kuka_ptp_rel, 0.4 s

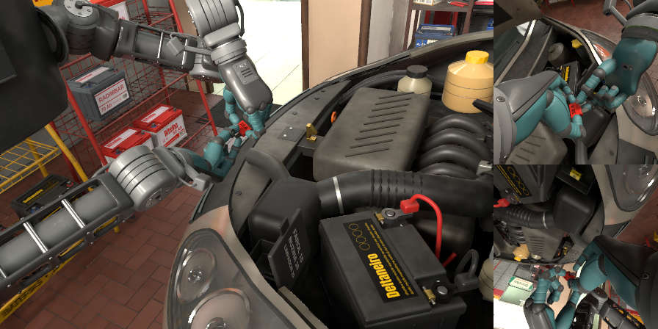R joints 65 28 -77 102 -80 31 -25, 485 164 985, 13 96 26, -12 27 -95, 9, tips 15 30 124, 16 65 125, 6 43 74, -10 40 66. L joints 51 41 -35 118 57 -104 27, 493 186 982, -17 11 -98, -90 38 20, 16, tips 16 -22 106, 18 -62 109, 6 -44 66, -10 -42 59. Torso joints 268. Camera 830 -363 1367, -43 69 -58, 88 46 -10

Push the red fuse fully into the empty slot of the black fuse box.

R: PTP_REL {A1 0.88, A2 -2.58, A3 -0.43, A4 -1.88, A5 -0.92, A6 -0.30, A7 1.40}
R: GRIP(10.5)
R: SET_thumb({thumb_x -0.1, thumb_y 0.2, thumb_z 0.1})
R: SET_index({index_x -0.7, index_y -1.3, index_z 0.1})
R: SET_ring({ring_x 0.0, ring_y 0.0, ring_z 1.3})
L: GRIP(12.1)
